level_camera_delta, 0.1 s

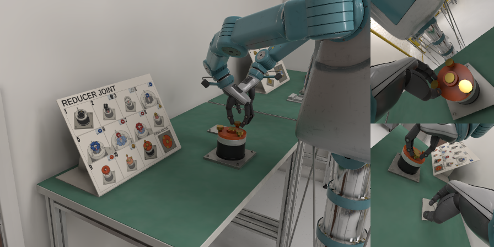R 250 485 1447, 0 100 0, -88 0 -47, 10, tips 16 29 124, 15 65 126, 7 43 74. L 201 467 1254, 0 100 0, -91 0 42, 24, tips 15 -27 124, 24 -66 125, 6 -66 125. Base. Camera 589, 1 36 93, 100 -3 0

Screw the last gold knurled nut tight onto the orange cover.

R500500500500500500501t500499500i500501499m500500500 L500499500500484500501t500500500i500499500m500499500
